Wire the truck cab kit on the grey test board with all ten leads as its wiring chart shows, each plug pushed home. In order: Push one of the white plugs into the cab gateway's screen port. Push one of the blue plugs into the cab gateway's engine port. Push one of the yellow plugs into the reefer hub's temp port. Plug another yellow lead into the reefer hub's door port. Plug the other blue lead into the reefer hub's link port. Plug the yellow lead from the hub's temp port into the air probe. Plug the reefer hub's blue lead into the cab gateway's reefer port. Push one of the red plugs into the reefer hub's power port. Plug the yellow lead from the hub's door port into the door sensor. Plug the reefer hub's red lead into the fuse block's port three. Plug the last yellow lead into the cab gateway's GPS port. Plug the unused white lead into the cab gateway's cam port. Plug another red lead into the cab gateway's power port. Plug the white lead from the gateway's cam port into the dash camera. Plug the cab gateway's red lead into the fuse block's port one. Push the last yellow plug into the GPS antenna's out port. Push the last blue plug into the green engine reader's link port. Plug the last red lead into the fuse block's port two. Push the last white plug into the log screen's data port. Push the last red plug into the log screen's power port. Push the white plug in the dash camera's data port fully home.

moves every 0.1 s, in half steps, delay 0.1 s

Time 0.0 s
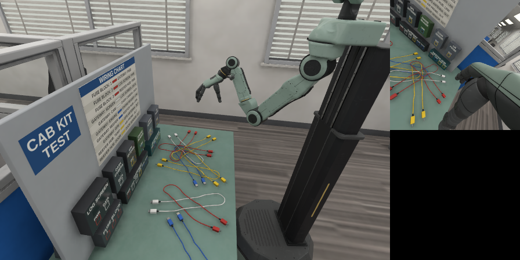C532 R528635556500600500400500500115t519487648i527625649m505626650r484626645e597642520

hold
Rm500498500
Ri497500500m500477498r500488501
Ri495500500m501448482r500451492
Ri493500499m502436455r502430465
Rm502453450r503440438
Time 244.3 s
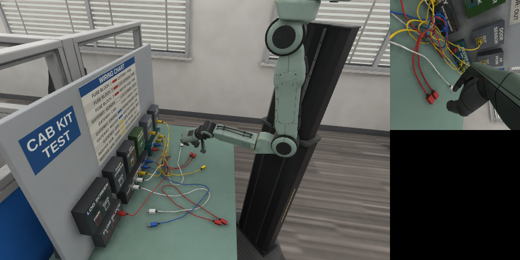C532 R502684501518582554405501531016t519531649i521581650m508552590r487549579e598622426

R500500498
hold
hold
hold
R509516479500506500500t500502500i500499500
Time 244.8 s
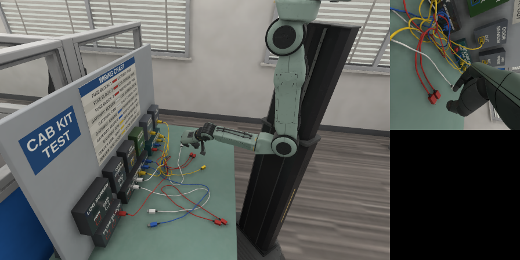C532 R502686501518582555405500531016t519531649i521581650m508552590r487549579e598622426

R519532455500510500500t500507499i500494499m500500499
R519534457500508500500t500503500i500498500m499500500
R509522477t500504499i500497499
R500510492500502500500t500499500i500501500
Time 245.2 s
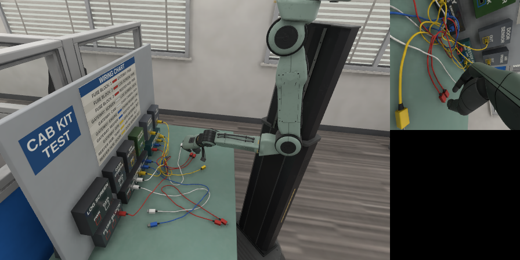C532 R505690494521582554406500535011t520535649i521578650m508552589r487549579e602622427

hold
hold
R500498500
hold
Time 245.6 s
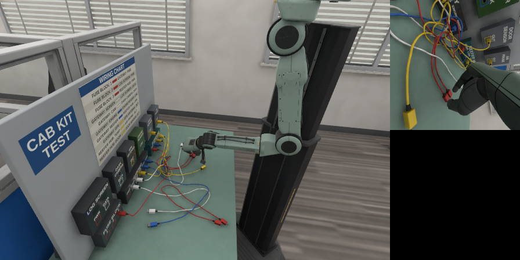C532 R506692493521582553407500537011t520535649i521578650m508552590r487549579e602622428

hold
R499486514498502500500t500496500i499503500
R496472526498502498500
R501470522500502500500t500497500
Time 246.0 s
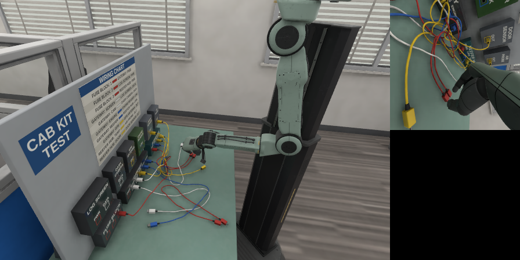C532 R506691494522582553407500537012t520534649i521578650m508552590r487549579e602622427

R509476515
R510486507
hold
hold
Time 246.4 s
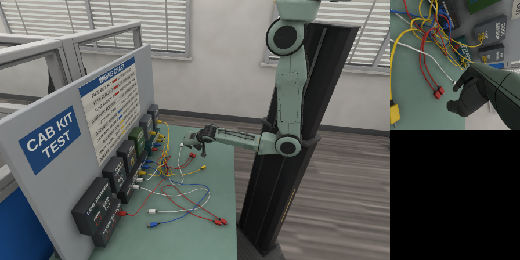C532 R506686497522582552408500538016t519531649i520580650m508552590r487549579e601622426

hold
hold
hold
hold
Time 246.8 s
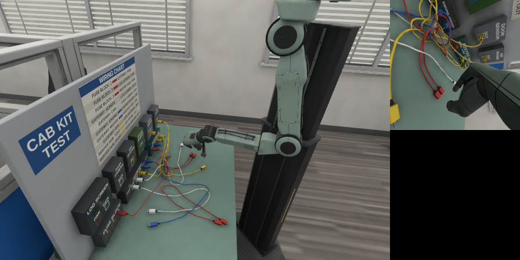C532 R507686497522582553408500538016t519531649i520580650m508552590r487549579e602622426

R499522480t500503500i500498500
R498534470t500504500
R499522482t501513497i501489497m500500497r500500498
Rt500501500i500499500m500501500r500500501
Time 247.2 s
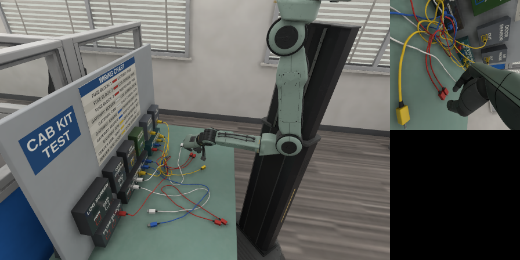C532 R506690494522582553408500538013t519534649i520579650m508552590r487549579e602621427

Rt500505499i500496499m500501500r500500499
Rt501509498i501492498m500500497r500500497
R500498502t500493501i499505501m500500501r500500501
R497490512
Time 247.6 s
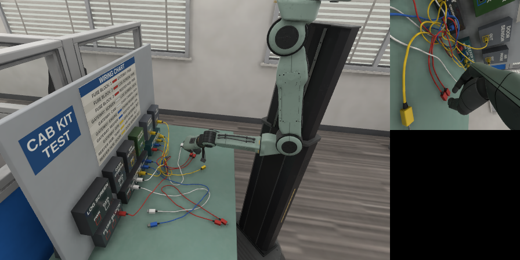C532 R506690493522582553408500538002t520541647i521573648m508553588r487549578e602621427

R497482522500502500500
R499478520
R503480512502500500500
R504488506
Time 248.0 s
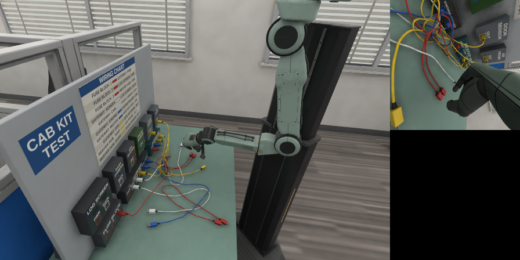C532 R506687497523582552408500539015t520532649i520580650m508553590r487549580e601622427

hold
hold
hold
hold
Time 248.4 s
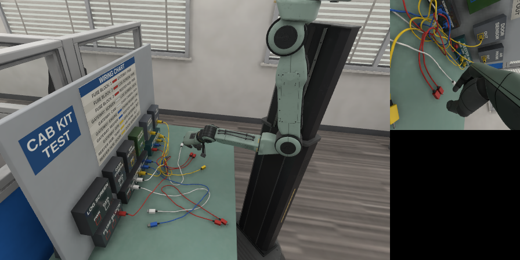C532 R507686498522582553408500539016t520531649i520580650m508553590r487549580e601622426

R497514486500512500500t500503500i500499500
R496530470500524500500t500507499i500495499m500500499r500500499
R496534468500524500500t500503500i500499500m500499500
R497532476500520500500t500503499i500497499
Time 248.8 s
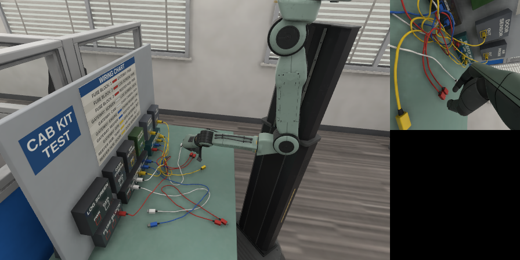C532 R506690493528582550413500549010t520535648i521577650m508553589r487549580e600622429

R497534486500512500500t500507498i501493498m500500497r500500497
R498538494498504500500t500499500i500500501m500501500r500500501
R500532498r500500501
R502522500i499504501m500500502
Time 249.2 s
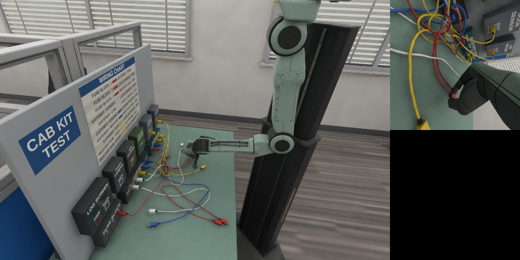C532 R506698490532582548417500555006t520538648i521575650m508553588r487549579e596623432

R500510500
hold
hold
hold
R498502502500496500500t500496500i500504500
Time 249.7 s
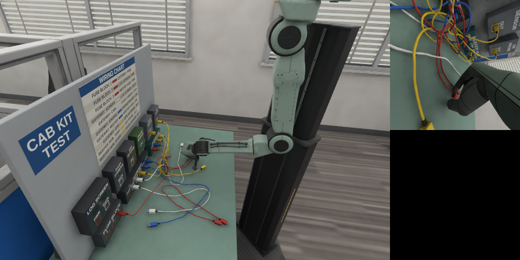C532 R506700490532582548417500555010t520535648i521577650m508552590r487549580e595623433

R496500504500492500500t500492500i499508500
R494500506500490500500t500491500i499509500
R491500510500490500500
R493500514500490500500
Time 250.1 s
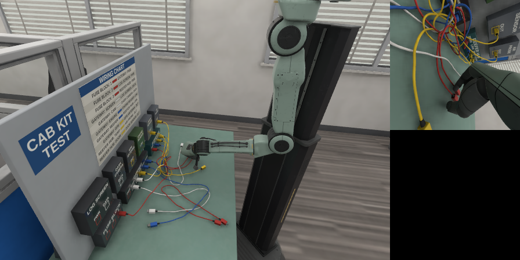C532 R505700491529582549414500551021t519528648i520584650m508552590r487549580e596623432

R497500516500488500500
R501500516500488500500
R505500518500490502500
R509498517500492502500
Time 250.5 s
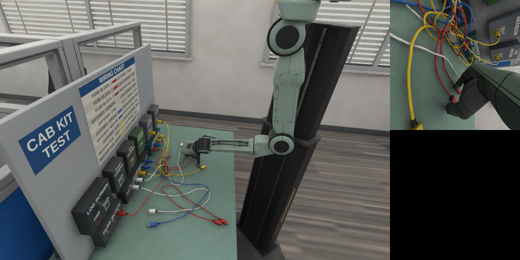C532 R504700495525582552410501543025t519526648i520587650m508552590r487549580e596623430

R511498515502492500500
R510502507
R510506501
hold
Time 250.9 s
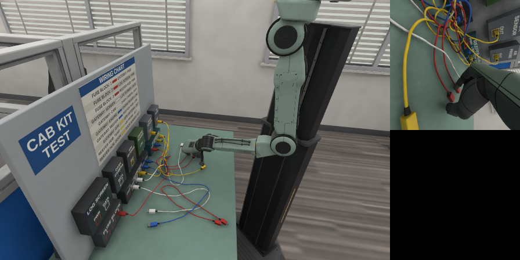C532 R506700498522582553408500539025t519526648i520587650m508552590r487549580e598623428

R502502500
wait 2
Rt500503500i500497500
Rt500505500i500496500
hold
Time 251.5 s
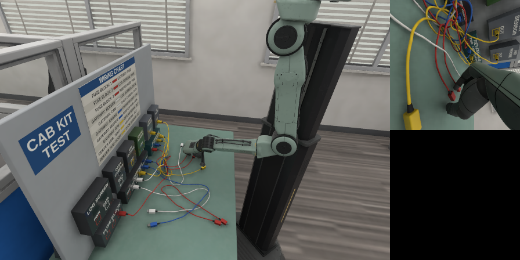C532 R506700498522582553408500539024t519526648i520587650m508552590r487549580e598623427

Rt501504500i501495500
Rt501503500i501495500
Rt501503500i501495500
Rt500503500i500494500
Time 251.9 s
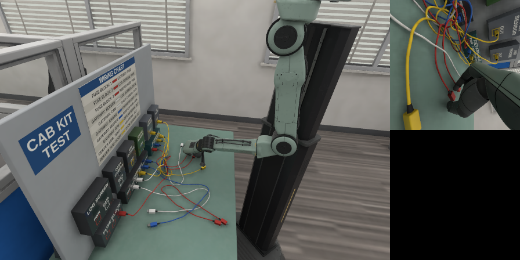C532 R506700498522582553408499539018t519531648i520584650m508552589r487549580e598623427

Rt500503500i500494500
Rt500503501i501493500
Rt500503500i501492499
Rt500504500i501492499
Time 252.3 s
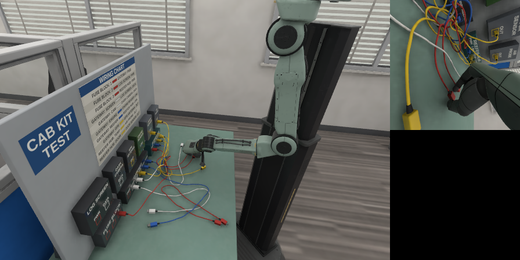C532 R506700498522582554408499539012t519534649i520580651m508552589r487549580e598623427

Rt500505500i501492500
Ri501494500
Rt500504500i501493499
Rt500505500i501490499
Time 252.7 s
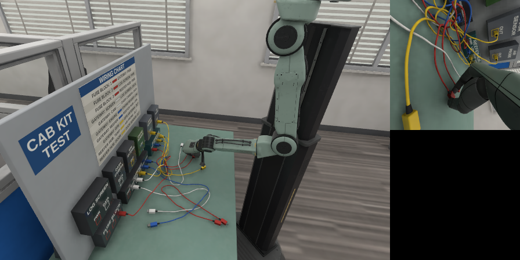C532 R506700498521582554408499539005t519539649i521574651m508552589r487549580e598623427

Rt500501500i501493499
Rt501514495i503483494m500500498r500500499
Rt503528489i505471487m500500496r500500496
Rt505539482i508462480
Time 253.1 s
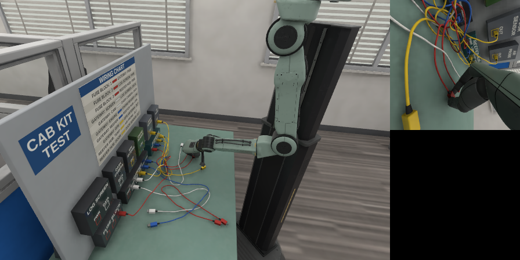C532 R506700498521582554408499539002t519540649i521571651m508552589r487549579e598623427

Rm500500496r500500496
Rt507537483i504461480m500500496r500500497
Ri507462480m500500496r500500497
Rt510537483m500500496r500501497
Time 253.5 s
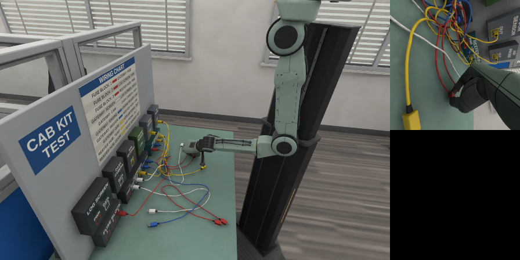C532 R506700498522582554408499539000t516543648i522570651m508553584r487549574e598623427

hold
Rm500500496r500501497
R502494500
R502474500t510537483m500501497r500501497
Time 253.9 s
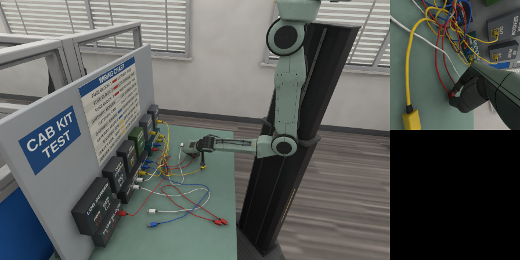C532 R506700498522582554408499538000t516543648i521570651m508553579r487550571e598622427

R494452498498494500500t510535485i507465483m500501498
R483440489496486498500t509528489i505471488m500501497r500501497
R473438480496478496500t508521493i503479492m500501497
R464442472494470496500t507522492i503478491m500501498r500501498
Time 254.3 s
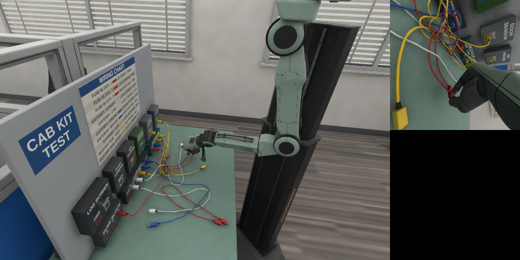C532 R505691496520582553406501534001t518542648i522570651m508554576r487551568e600622426

R460448468494466498500t506526490i504474489m500501500r500501500
R460454466496464498500t505530488i506470487m500500501
R464460464496464498500t505533486i507467484
R466466462496464500500t506536484i508463482
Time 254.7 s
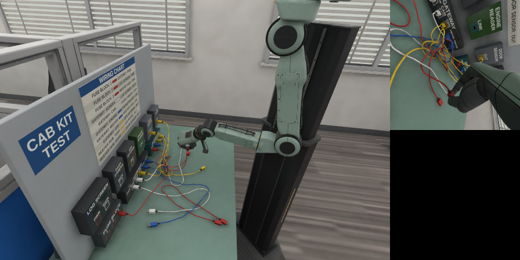C532 R496679490508583554401504509001t521542648i521570651m508555575r487552567e601622426

R468474460496462500500t506537482i508462480
R470482458498462500500
R473488454498464502500i508462481
R475494452498464502500
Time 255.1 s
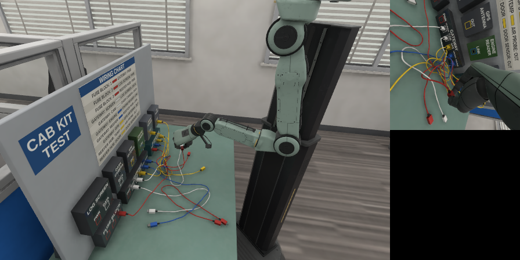C532 R489673482496584554401505484001t521542648i521570651m508554575r487552567e600622427

R477500453498464502500
R477504453498464502500
R477506453500462502500
R477506451500462502500
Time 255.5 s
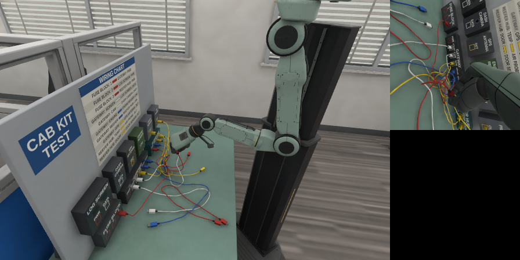C532 R483672470479584550411504455001t521543648i521570651m508554575r487552567e600622427

R477506451498464504500
R479506453498464504500
R479506453498464502500
R477508455498462502500
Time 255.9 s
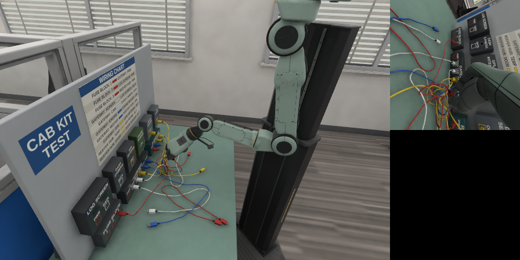C532 R477673459464583542427502432001t521543648i521570651m508554575r487552567e598623429

R475510454498462502500
R473510456498464502500
R473512456498464500500
R470512458498462500500
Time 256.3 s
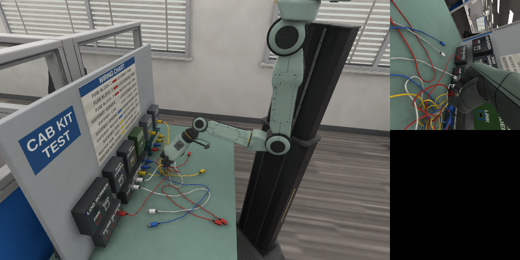C532 R471675448452583530449501414001t521543648i521570651m508554575r487552567e592624431

R466512458498462502500t505536483i508461480
R467514456498464502500
R461518448498470502500
R452524435498478502500
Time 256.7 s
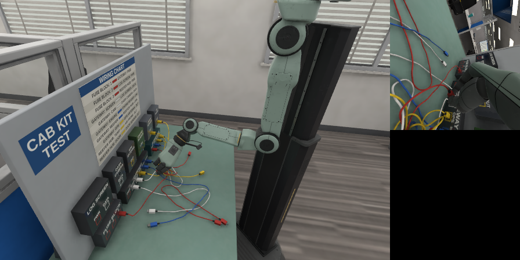C532 R464678438445582515475501403001t521543648i521570651m508554575r487552567e581625435

R448528429500486500500
R450530429
R454532437
R461532450
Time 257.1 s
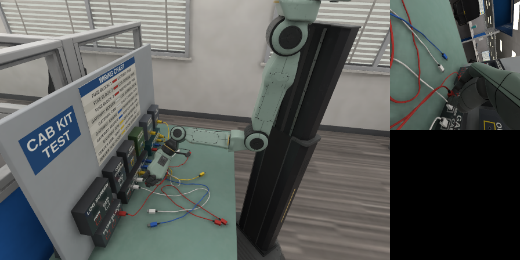C532 R452684422443582509486501401001t520543648i521570651m508554575r487552567e570625437

R468530464
R473526478
R481516489
hold
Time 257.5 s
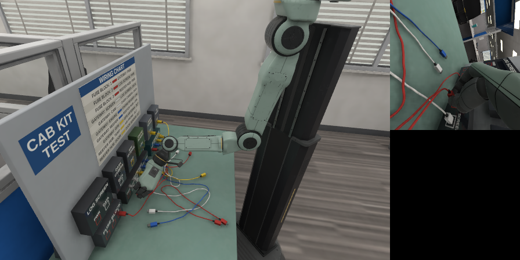C532 R445690414443582509486501401001t520543648i521570651m508554575r487552567e562624437

Rt505534485i507464482
R502500500t504527490i506470487r500500499
Rt503520493i504477491m500500499r500501499
Rt503517495i504480493r500500499
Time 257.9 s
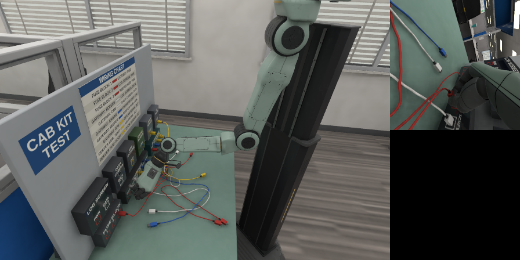C532 R444691413443582508486500401001t520542648i521570651m508554575r487552567e560624437

Rt503518494i503481493
Rm500500501r500499501
hold
hold
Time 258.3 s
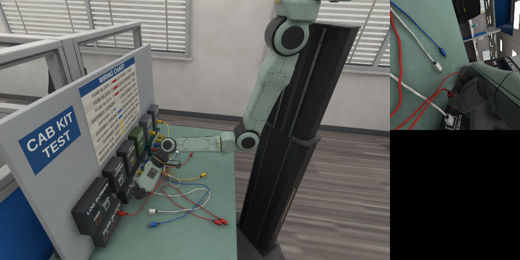C532 R444691413443582508486500401002t520541649i521570651m508554574r487552566e560624437

hold
hold
R490498501
R480496503
R480498503
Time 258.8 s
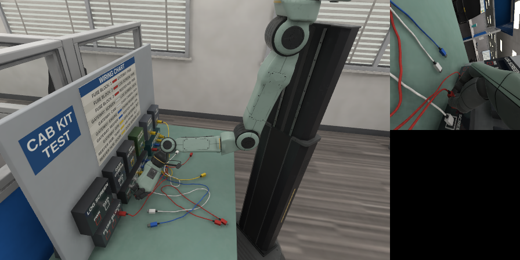C532 R443691413443582508486500401002t520541649i521570651m508554575r487552567e560624437

R488500501
R490500501
R490498501
R490500501
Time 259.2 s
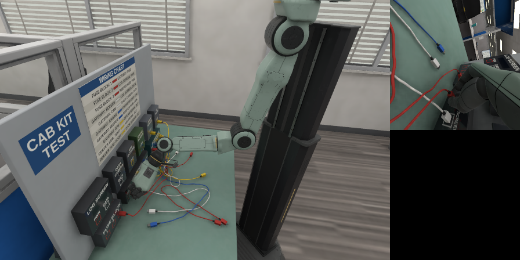C532 R439691414443582508486500401002t520541649i521570651m508554575r487552567e556623437

R488502501
hold
Rt504523492i504478491
Rt505527490i505474489
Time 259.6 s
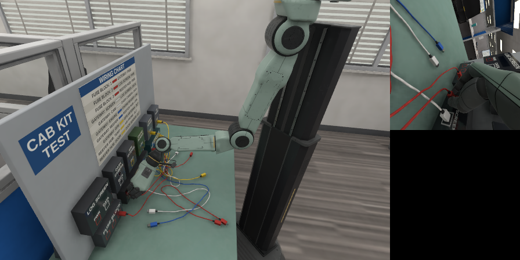C532 R438691414443582508486500401002t520541649i521570651m508554575r487552567e554623437

Rt505530488i506471487
Rt505534486i506467485
Rt506537483i507464482
Rt507539482i508463481
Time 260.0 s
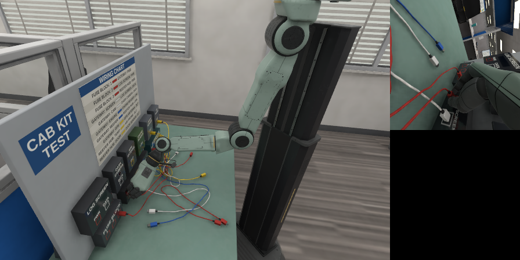C532 R438691414443582508486500401001t520541649i522570650m508554575r487552567e554623437

hold
hold
hold
hold
hold
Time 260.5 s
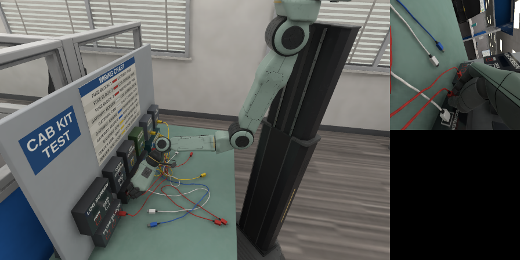C532 R438691414443582508486500401001t520542649i521570650m508555575r487552567e554623437

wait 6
R492500504500494500500
R488502505500488500500
R484502505500486500500
R482502507500488500500
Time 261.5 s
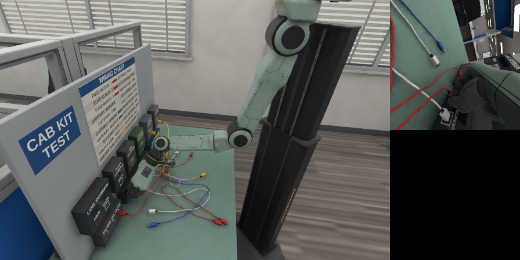C532 R437691414443582505491500400001t520542649i521569650m508555575r487552567e552622438

R478502507
R476502505500498502500t504537483
R480502505
hold
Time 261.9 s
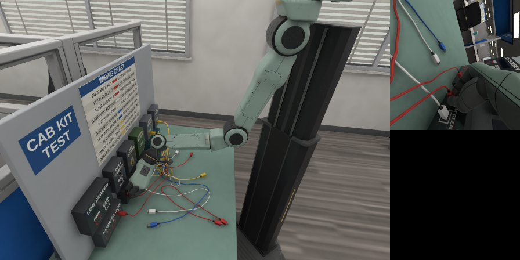C532 R436691415443582501497500400001t523542648i521570650m508555575r487552567e548621439

hold
R496498500500510500500
R504496496500518502500
R506496498
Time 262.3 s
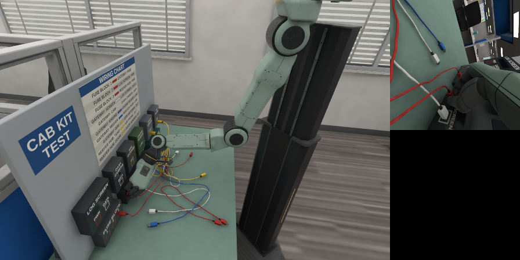C532 R436691414443582503494500400001t522542648i521570650m508555575r487552567e549622438

Rt503535485i507465483
Rt503536484i507464482
Rt504538482i508462480
hold
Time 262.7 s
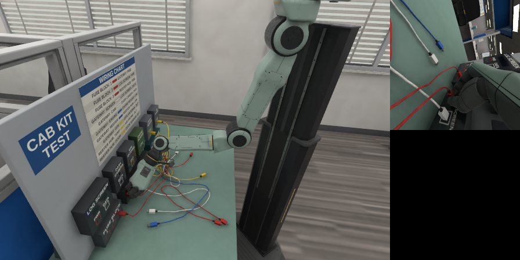C532 R436691414443582506489500401001t521542648i521570651m508555575r487552567e552622438

hold
Rt502520493i504480492
Rt501500500i501500500
Rt500499500i500501500
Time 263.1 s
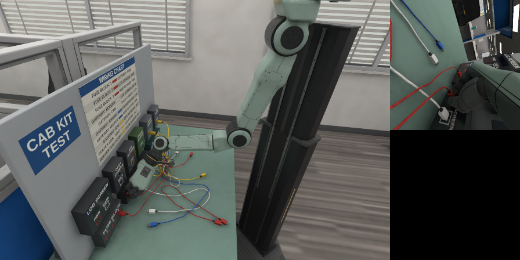C532 R436691414443582506489500401002t521542649i522571651m508555575r487552567e552622438

hold
Rt500500499i499500500
Rt500499500
Rt500496500i499504499m500500501r500500501
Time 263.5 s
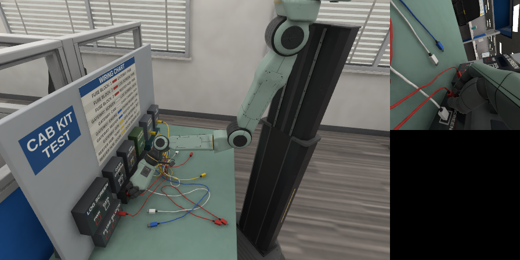C532 R437691414443582506489500401005t521540648i521573651m508555575r487552567e552622438

Rt499492500i499507498m500500502r500498506
Ri499508499m500499505r500497508
Rt499496500i499504500m500499507r500497508
Rm500496508r500499506
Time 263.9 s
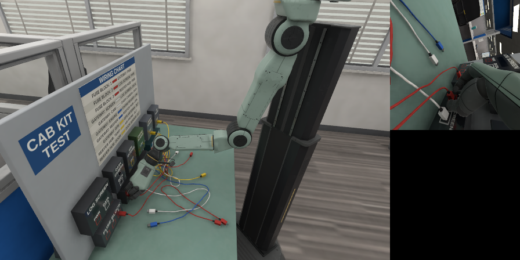C532 R437691414443582506489500401015t520532648i520580650m508554579r487549574e552622438

Ri500499500m500499508r500500504
R504492498m500500506r500500503
R512476497m500501504
R524462495
